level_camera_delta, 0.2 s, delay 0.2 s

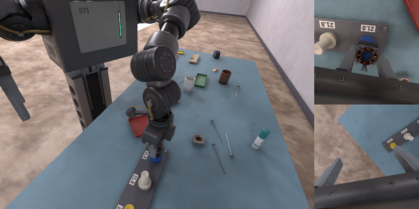R -229 160 134, 0 100 0, 70 0 71, 110. L 28 428 323, 1 100 0, 47 0 88, 42. Base. Camera 496, 4 61 79, 100 -7 0

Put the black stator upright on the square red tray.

R500500500 L493454518500500500490 B500500500
